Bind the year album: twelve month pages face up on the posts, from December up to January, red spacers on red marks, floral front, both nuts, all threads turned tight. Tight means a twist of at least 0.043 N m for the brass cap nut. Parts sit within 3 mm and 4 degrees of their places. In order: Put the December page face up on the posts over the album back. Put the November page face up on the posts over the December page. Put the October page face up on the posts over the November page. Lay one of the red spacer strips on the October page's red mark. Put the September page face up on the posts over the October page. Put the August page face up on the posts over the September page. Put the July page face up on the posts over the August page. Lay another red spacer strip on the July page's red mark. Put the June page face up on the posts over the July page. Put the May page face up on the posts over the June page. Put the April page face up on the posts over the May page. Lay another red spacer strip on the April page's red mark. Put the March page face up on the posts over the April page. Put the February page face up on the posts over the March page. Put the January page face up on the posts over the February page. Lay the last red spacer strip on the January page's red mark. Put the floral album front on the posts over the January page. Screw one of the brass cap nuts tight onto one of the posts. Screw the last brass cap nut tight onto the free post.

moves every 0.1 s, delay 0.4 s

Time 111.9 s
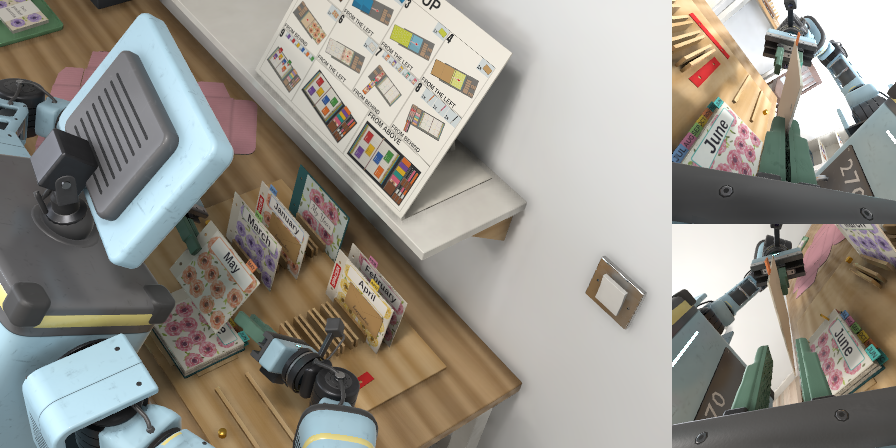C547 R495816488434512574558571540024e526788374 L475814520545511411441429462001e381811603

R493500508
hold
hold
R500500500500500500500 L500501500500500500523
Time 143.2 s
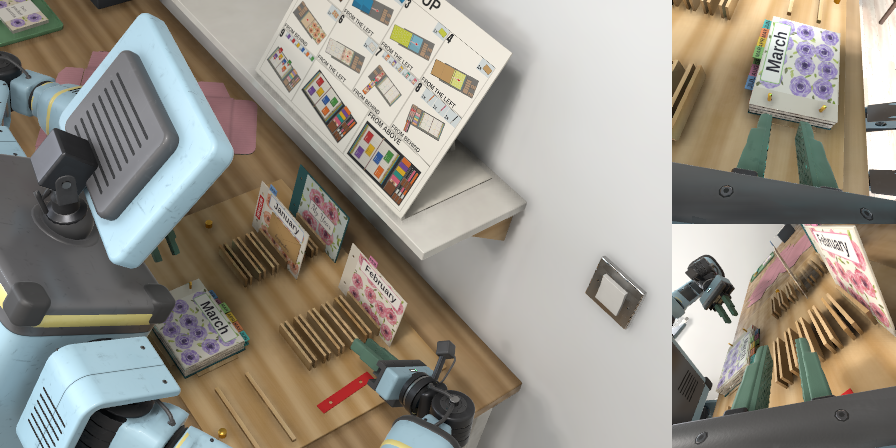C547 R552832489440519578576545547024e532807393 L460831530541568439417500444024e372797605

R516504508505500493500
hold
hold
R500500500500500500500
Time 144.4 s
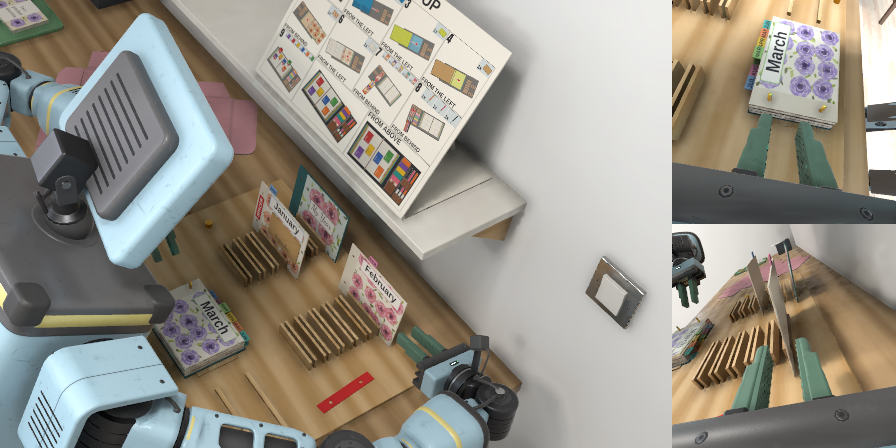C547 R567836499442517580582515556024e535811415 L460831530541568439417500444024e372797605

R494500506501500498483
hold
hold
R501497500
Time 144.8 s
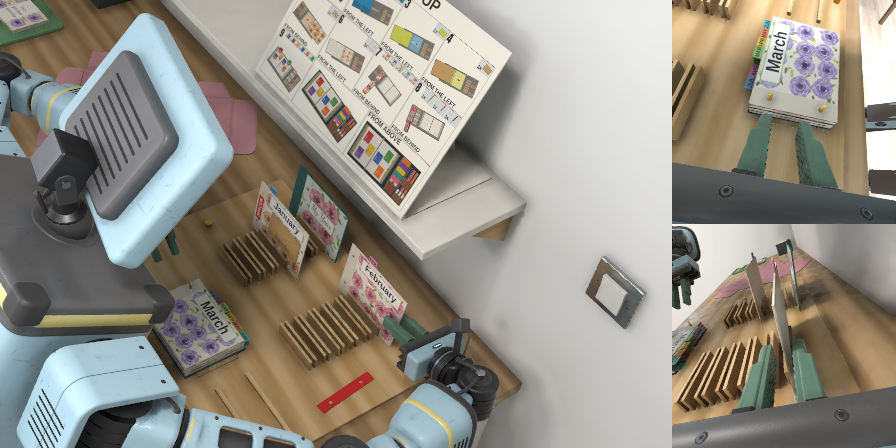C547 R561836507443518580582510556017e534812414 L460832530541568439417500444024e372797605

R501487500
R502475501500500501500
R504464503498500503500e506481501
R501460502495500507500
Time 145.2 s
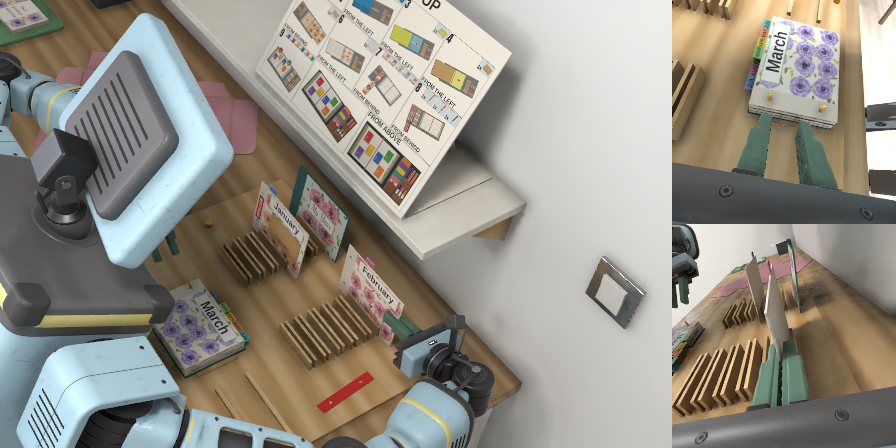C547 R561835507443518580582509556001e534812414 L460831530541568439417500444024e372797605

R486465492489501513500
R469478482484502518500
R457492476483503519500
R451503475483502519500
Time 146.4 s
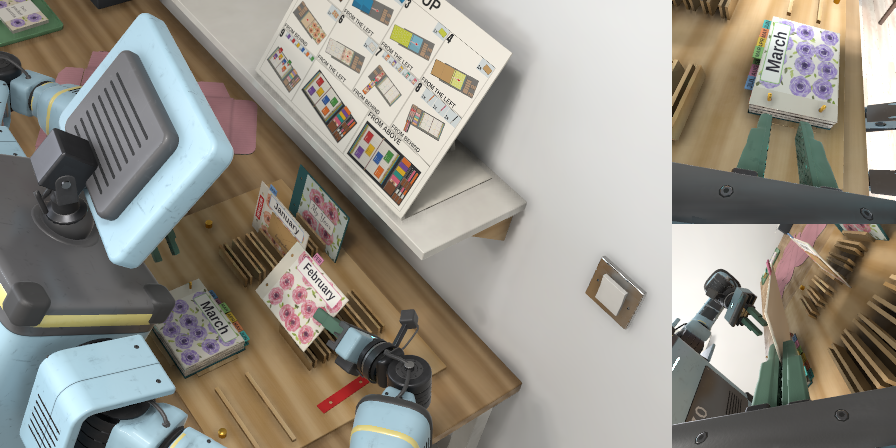C547 R522820490437521575556579525001e528798379 L460831530541568439417500444024e372797605

R452519502484502519500e501504503
R457522514486501516500
R468519517490501512500
R479514512493501508500
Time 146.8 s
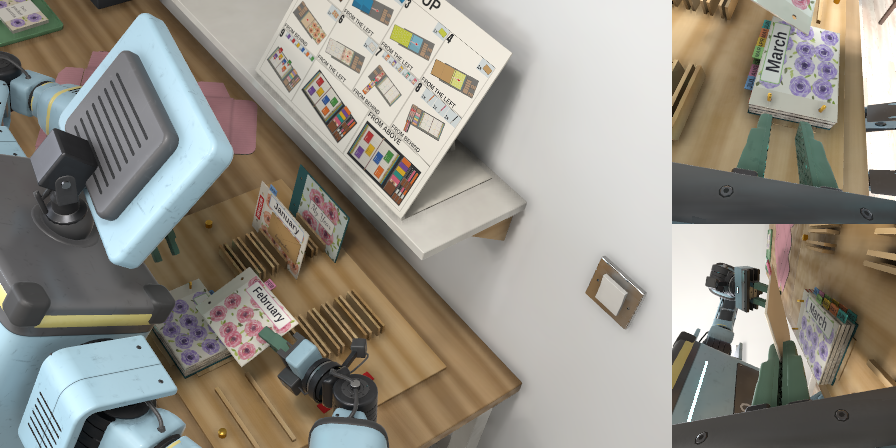C547 R499824482433520572530595501001e522796369 L460831530541568439417500444024e372797605

R490506506
hold
hold
R498501504 L504501509497500499500
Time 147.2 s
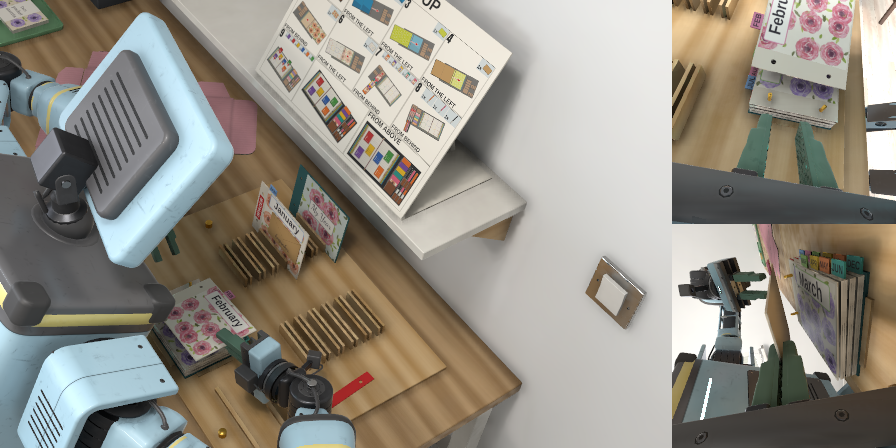C547 R485832488431518570510598485001e526801376 L460832530541568439417500444024e372797605

R494502509 L509502519494500498500
R493503512 L514504530491500497500
R493502510 L518505537489500496500
R496504506 L520504541488499495500
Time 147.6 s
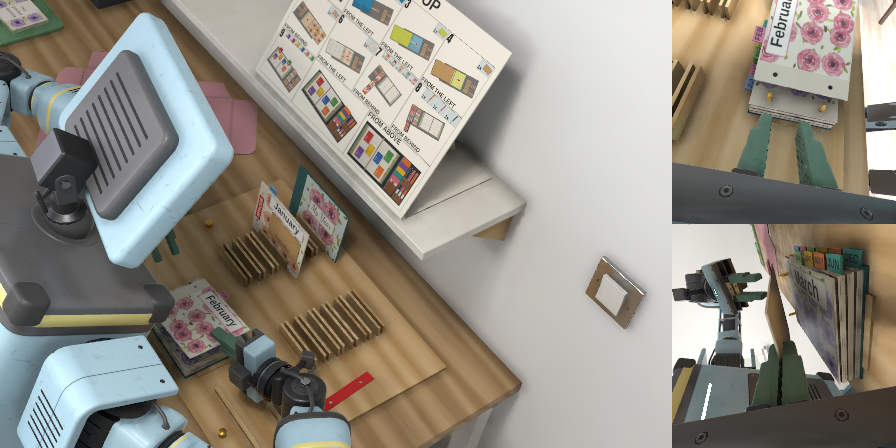C547 R484832489431518570510598485001e526801377 L461832531542567438417499444024e371797604

R499506502 L521504541487499495500
R500508500 L524504540487499495500
R500507500 L527503539487499495500
L529502538487499495500
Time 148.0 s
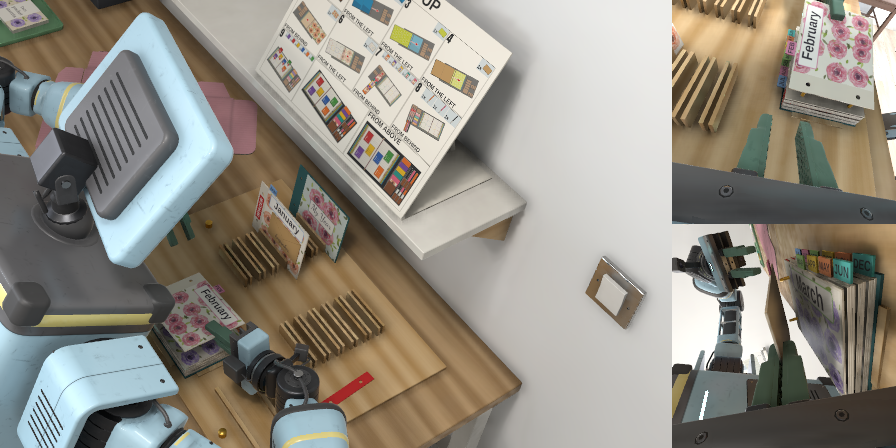C547 R481833494431518570510598485001e528804382 L469833546546554429418495443024e369800604

L530501537487499495500e530518499
L532501535488499495500
L531500533489498495500e536522494
L525500527491498496500e532524491
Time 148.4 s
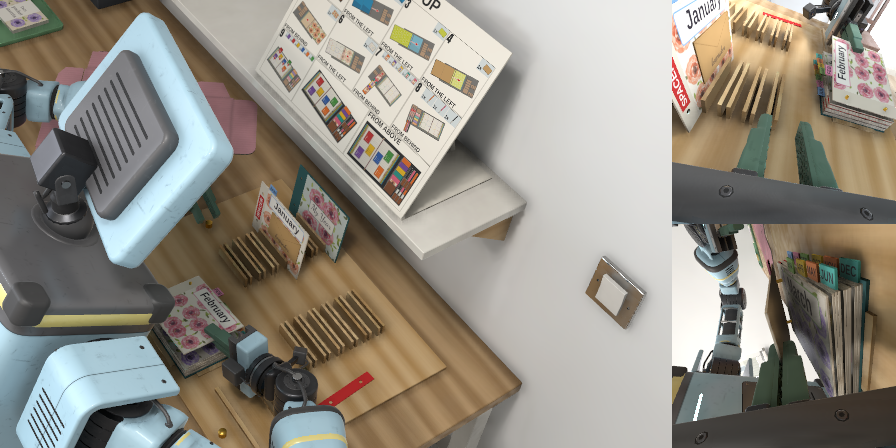C547 R481836494431518570510598485001e528805382 L481834563549535421418489444024e376808603

L517501519493499498500e524519491
L508501509e513510495
hold
L500500500
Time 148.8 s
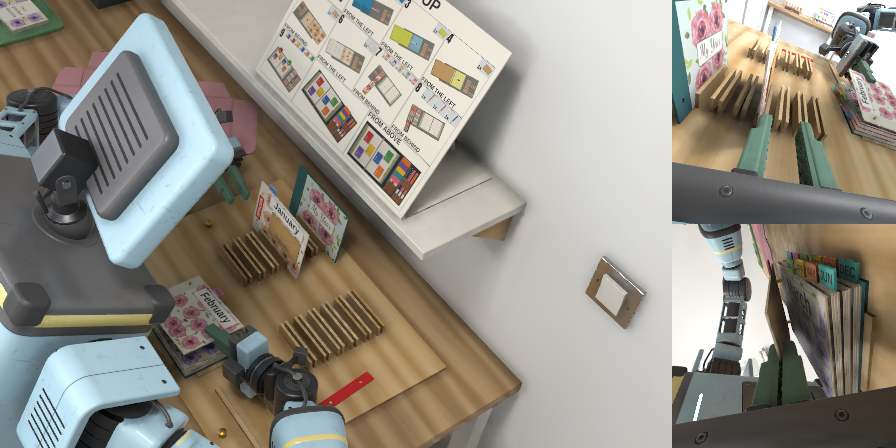C547 R481836494431518570510598485001e528805382 L493834577552518417418485445024e391817600

hold
R500500500500500500529 L501500499
R500501500 L505499493
L510499486501500500493
R501501500 L514499480501500498500
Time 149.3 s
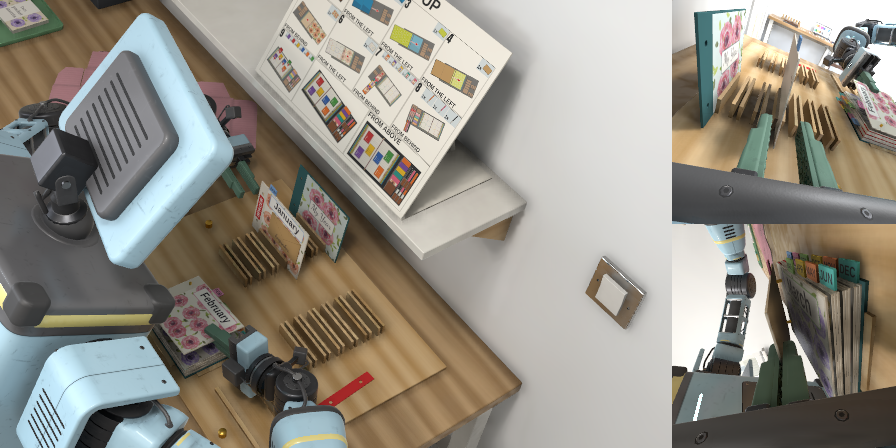C547 R481836494431518570510598485001e528805382 L496834579553515416418484445024e394820599

R501501500 L515499477502500497500
R500501500 L513499478502500497500
R501501498 L510499483502500497483
R506500492 L506500491
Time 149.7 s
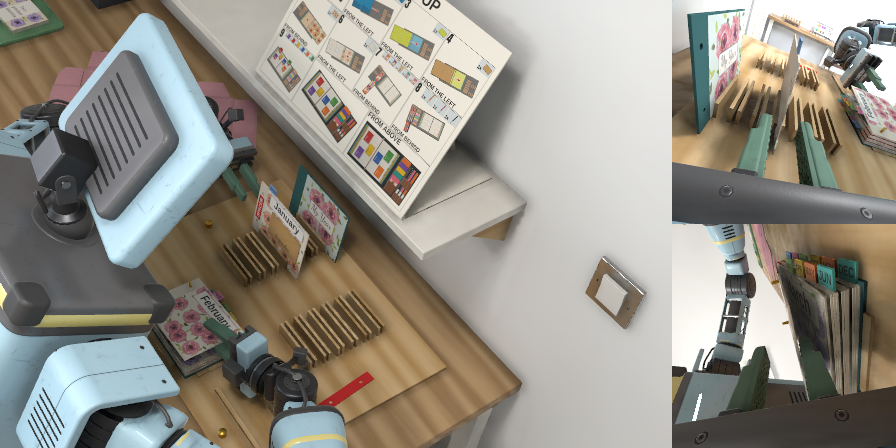C547 R481836494431518570510598485030e528805382 L498834575553516417418485445018e396821598

R511499485
R515497480502500499500
R517493480505500496494
R516486488511499490500
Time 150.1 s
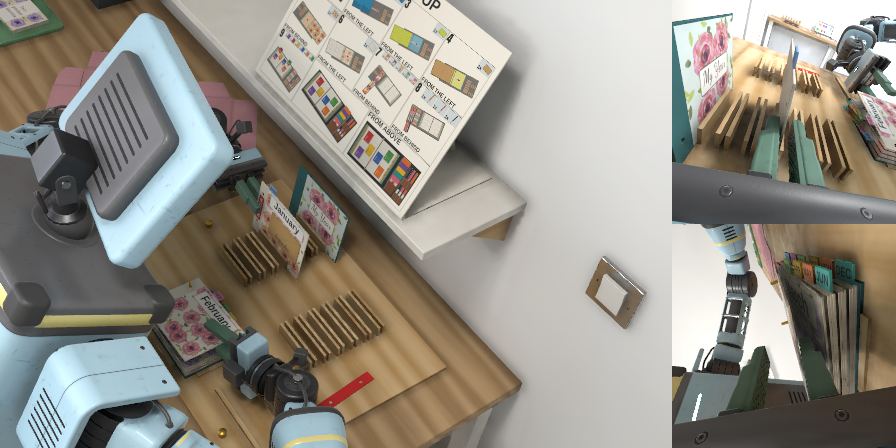C547 R482837493431518570510598485030e527805381 L503834566553515417417490445002e398823597

R514479496518498485500
R512475500521497482500e498492494
R512475501522497480500 L500498500
R512474502522497480500 L500490500
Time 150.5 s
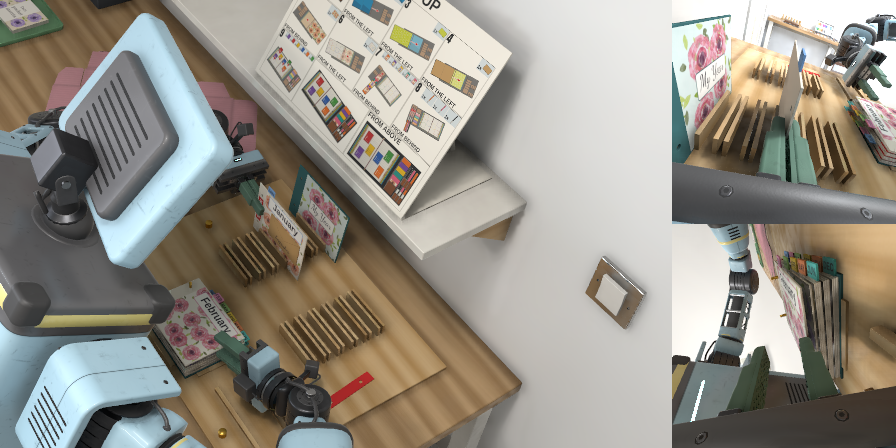C547 R488835485432518571515598490024e523802372 L503834566554515417417490445001e398823597

R512476501521498482500 L501480501
R509480500517498486500 L504470503499499501500
R506486500513498490500 L504464503498500504500e504481507
R503493501507499494500 L495464495495500507500e496480509
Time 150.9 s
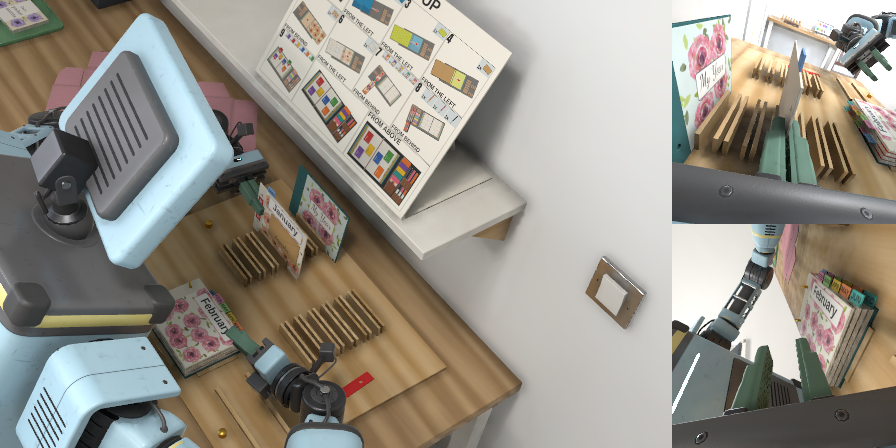C547 R494824485434515573542588520024e522799370 L503833566554516417417490445001e398822597

R501498501 L483469483492500511500
L476481470490500513500
L475492460490500513500
L476500454490500513500
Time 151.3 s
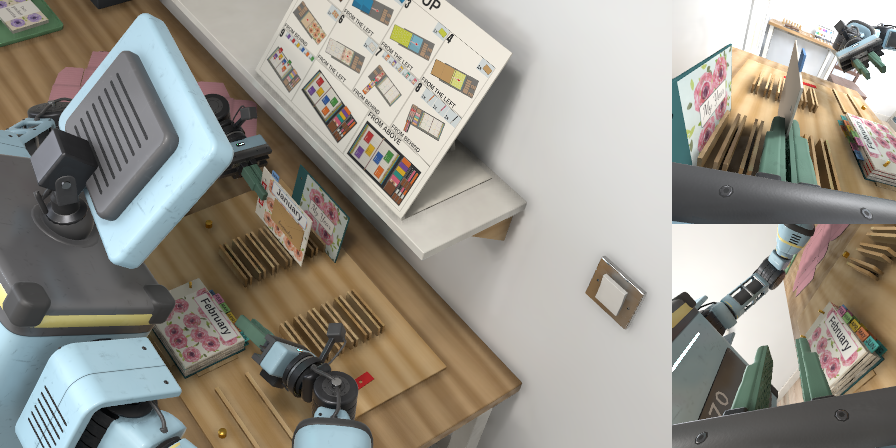C547 R497816485434511574557572540024e522798369 L504820567553516417418486445001e398815600

L476501453490500513500
L476501453490501513500e485496501
L476501454491501512500e488495501
L477500455491500512500e490498500
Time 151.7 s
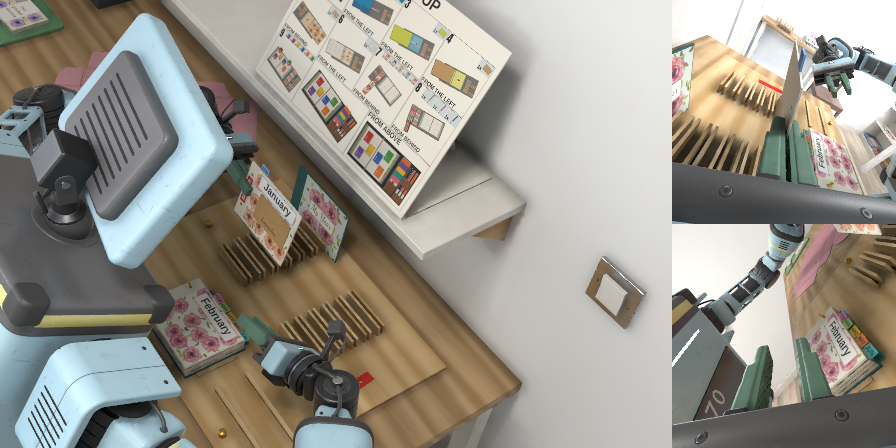C547 R497816485434512574558571540024e522798369 L494813553550515415423462448001e388813602

L478501456491500512500e493499500
L482501464492501510500e496498501
L488500476495501507500e499498501
L494500488
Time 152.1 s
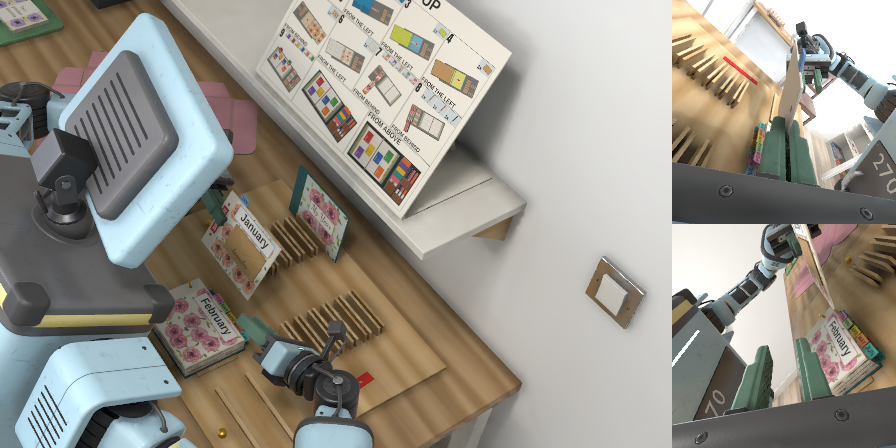C547 R497816485434512574558571540024e522798369 L483814533547513413432442455001e382811602

L498500496499500501500
hold
hold
R496499506
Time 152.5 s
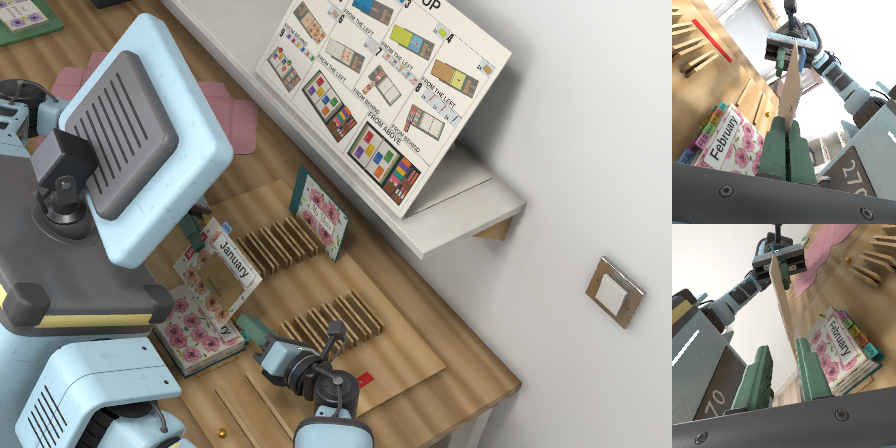C547 R497816485434512574558571540024e522798369 L476814520545511411441429462001e382811603

R491498514
R486498521500501500500
R484498523
R486499520
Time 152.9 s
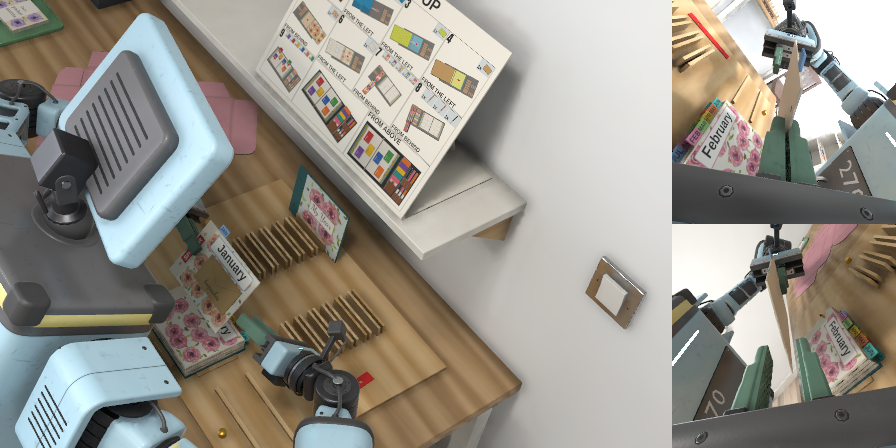C547 R497816485434512574558571540024e522799370 L476814519545511411442428462001e382811603

R489500515500500500476
R494500508
hold
hold
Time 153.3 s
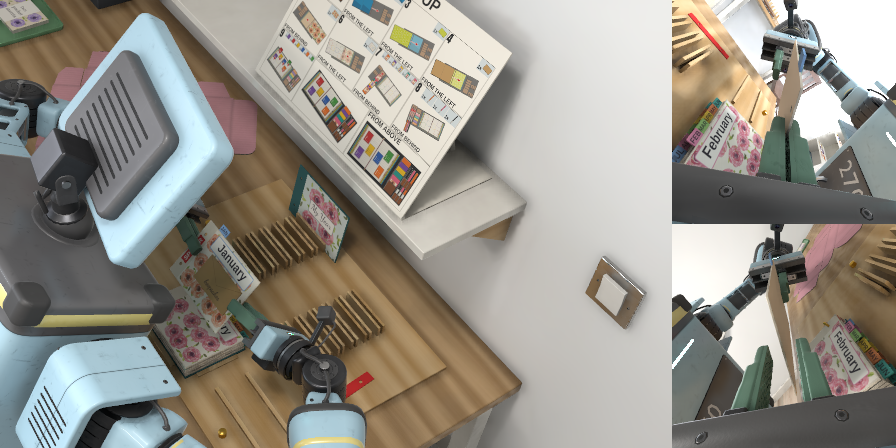C547 R492815494435512575558571540024e527802378 L476814519545511411441428462001e382811602

L500500500500500500523
hold
hold
hold
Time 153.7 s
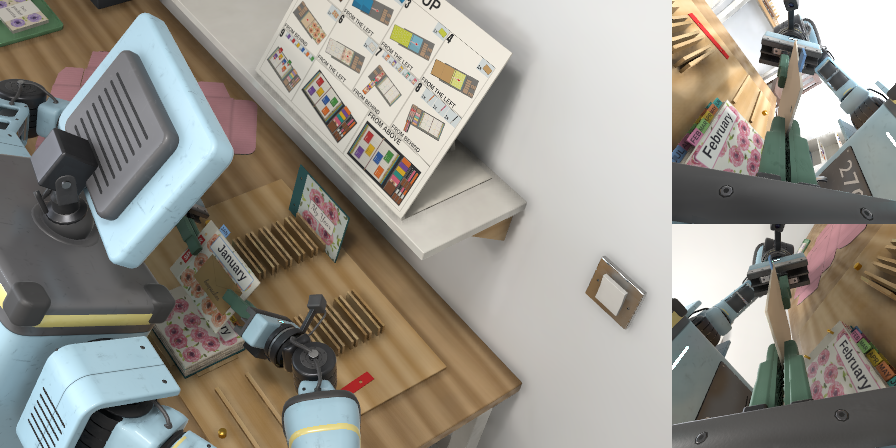C547 R489815497435512575558571540003e528803380 L476814519545511411441428462001e382811602

R501500499 L499500502
R504502494498500502500 L494499510
R506505488495501505500 L489499518502501499500
R502511487489501510500e496493490 L486504518509502497500
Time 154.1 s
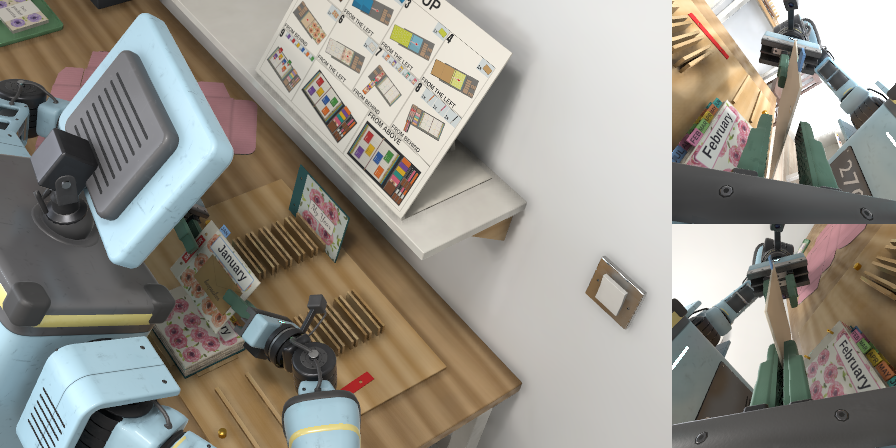C547 R490816497435512575558571540003e527802380 L476814519545511411441428462024e382811602

R495517490483501515500 L485511514517504494500
R492521493479502519500 L486517509523506492500
R491523494478502520500 L486519505527507491500
R491522494478502520500 L487520503529507491500
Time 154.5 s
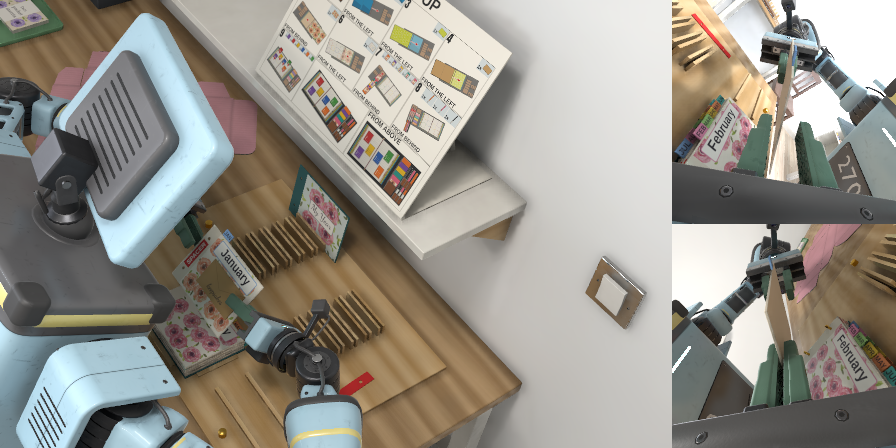C547 R491817494435512575555576535003e526801376 L473814525544512411440430460024e376808603

R491520494479502519500 L487520503529507491500
R493516495483502515500 L488520503528507491500
R495512496488501510500 L489518504527506491500
R497506498494500505500 L491515504522505493500
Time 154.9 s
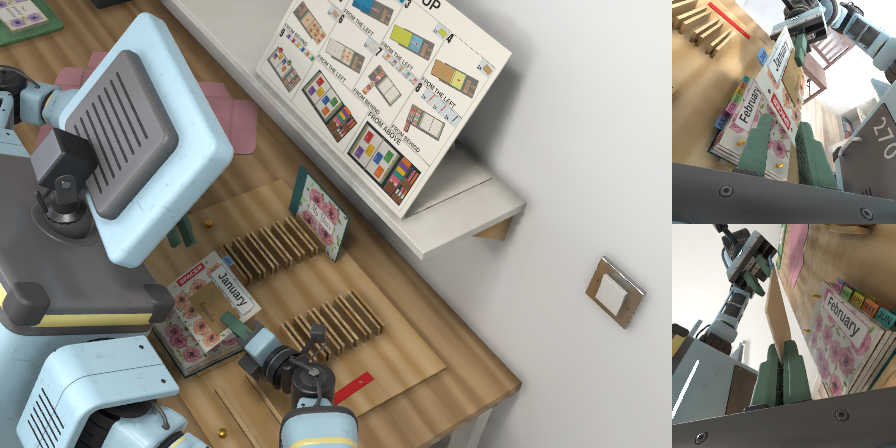C547 R488826491433515572530595508003e526801376 L466821528540538416428456446024e373802604

L494510503516504495500
L497505502509502497500
hold
hold
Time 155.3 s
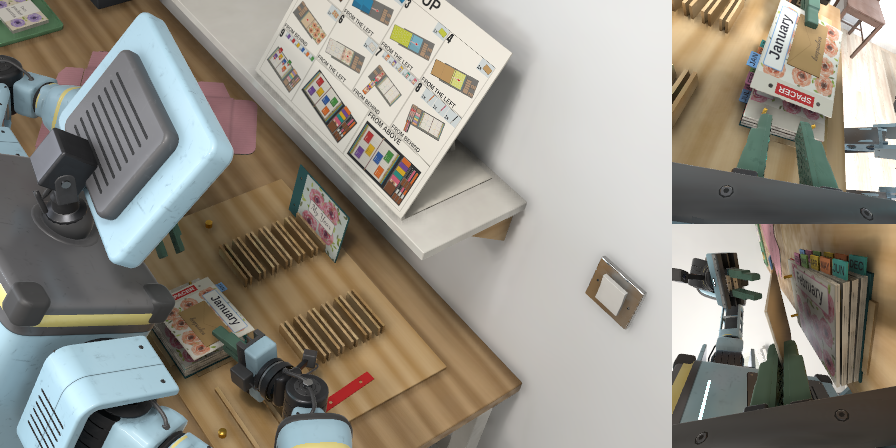C547 R485832489431517570510599486003e526802377 L461829529540562433419490442024e372798604

hold
R496501505 L507501509497500500500
R492501510500501500500 L516502519495500499500
R490501512 L525502529492500497500
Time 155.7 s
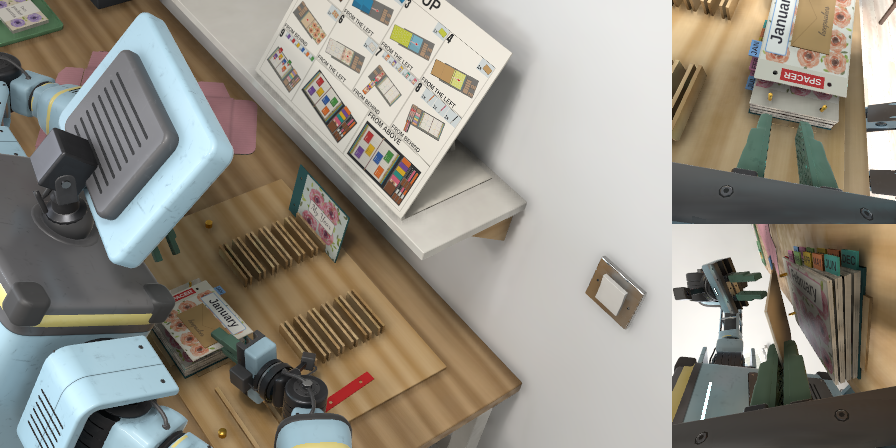C547 R485832489431517570509599486003e526801377 L460831530542568439417500444024e372798605

R491502511e506501512 L531502537490499496500e507507500
R495504507 L533502541489499496500e511509500
R498506503 L534502542490499496500
R500507500 L535502541490499496500
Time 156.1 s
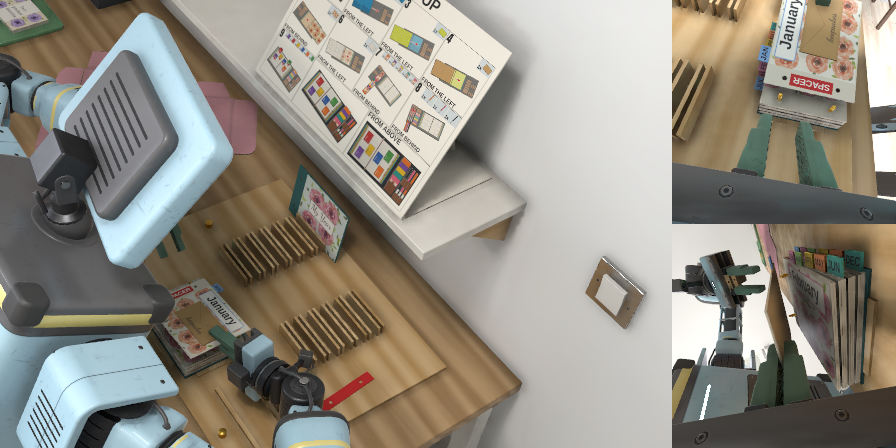C547 R482833492431517571509599486003e527803380 L465832535542564436417498444024e372800604

R500507499 L535502541489499496500
R500504500 L534503541489499496500
L534503542490499495500
R500500500 L534502541490499496500
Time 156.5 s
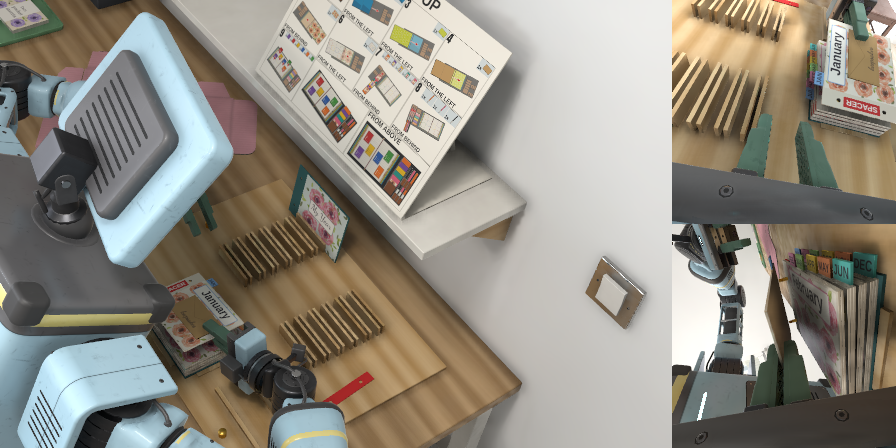C547 R481835494431517571509599486003e528804382 L480832553546551427418493443024e380805604

L533502540490499496500e542509493
L530502536491498497500
L526502532493498497500
L524500529494499497500
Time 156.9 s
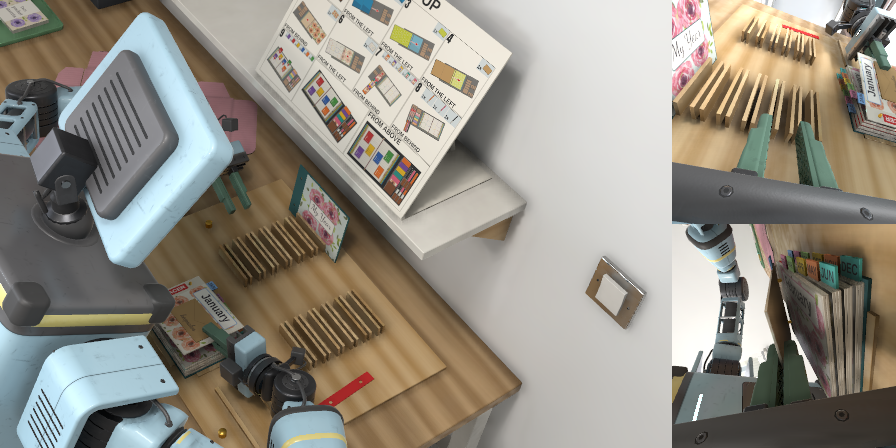C547 R481836494431517571509599486003e528804383 L496833570549535420418489444024e394813601

L521501525494499498500
L517501520495499499500
L510501512497500500500
hold
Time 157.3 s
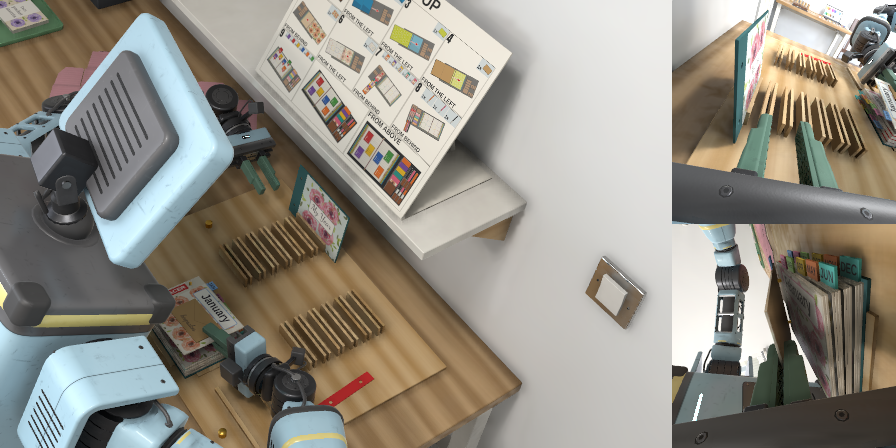C547 R480836494431517571509599486003e528804382 L508834585552522417418486445024e413814596

hold
hold
L500500500500499500500
L500500500
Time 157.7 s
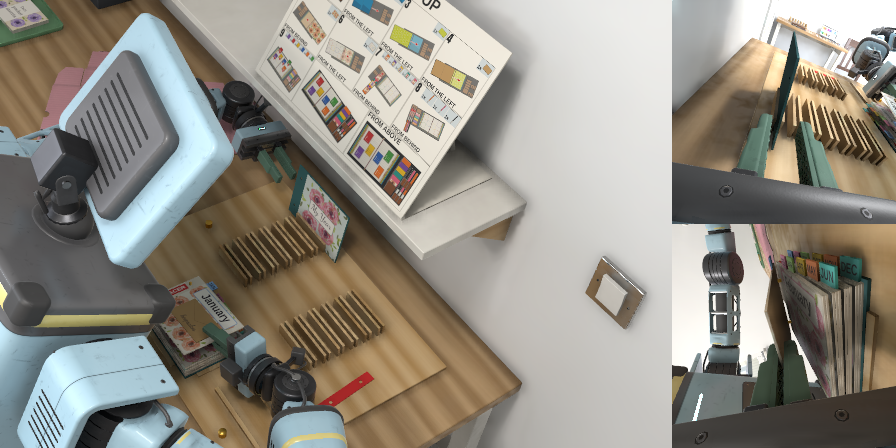C547 R481836494431517571509599486003e528804383 L515834592552515416418484446024e426812591

R500500500500500500524
R500501500
R503501496
R508500489
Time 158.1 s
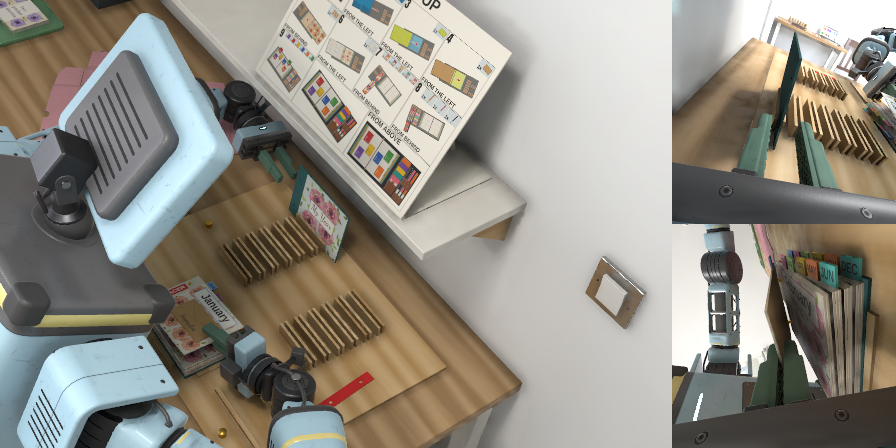C547 R480836494431517571509599486003e528804382 L514834592553515417418484445024e425812591

R514499482
R519499478499501498500
R522500481495501495517
R528503488488500489500
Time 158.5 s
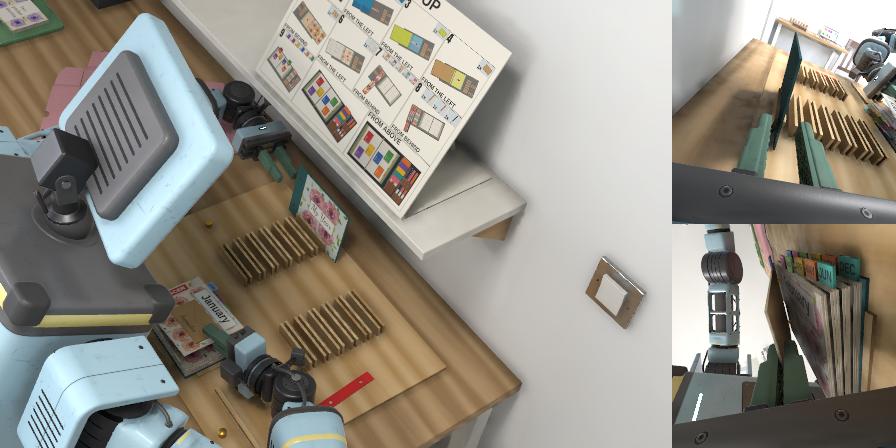C547 R481836493431517571509599486003e528804381 L514834592553515417418484445024e425812591

R534506494483500484500
R538507496480500481500
R540507495479500479500
R541506495479501479500
